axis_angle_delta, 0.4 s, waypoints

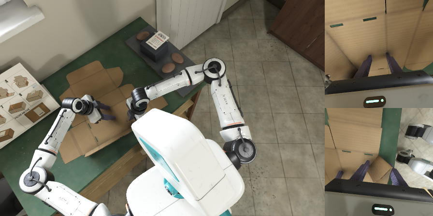R 413 12 29, 0 21 -98, -100 -2 0, 71. L 539 93 19, 1 -43 -90, 100 1 1, 54. Base. Camera 52 79 1052, 33 -21 -92, -51 -86 1

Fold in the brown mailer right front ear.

right position: 0.4 0.0 -0.1; rotation: 0.49 -0.85 -0.19 0.2; gripper: 2.1
left position: -0.3 0.0 -1.2; rotation: 0.90 0.42 -0.09 0.5; gripper: 5.5
